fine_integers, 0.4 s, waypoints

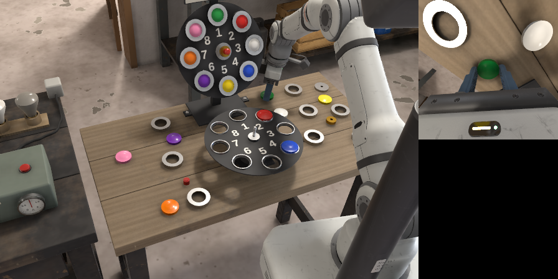R 710 34 17, 4 9 -100, -91 41 0, 43. Camera -356 446 847, 72 -15 -68, -18 -98 2
71022,3433,1705,-16579,25719,790,4299

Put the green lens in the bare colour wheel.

58707,1279,8636,-12343,27938,600,3909
